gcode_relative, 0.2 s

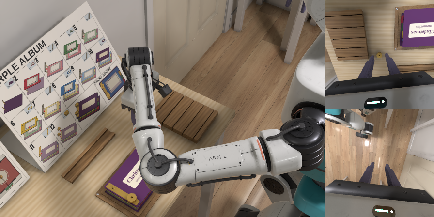R 320 -360 989, 0 0 -100, 100 5 0, 42. L 491 252 865, 0 0 -100, -14 99 0, 42. Base. Camera -36 867 1915, 37 -51 -77, -80 -59 0

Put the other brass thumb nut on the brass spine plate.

T2 G91 G1 X0.1 Y-0.2 Z-8.1
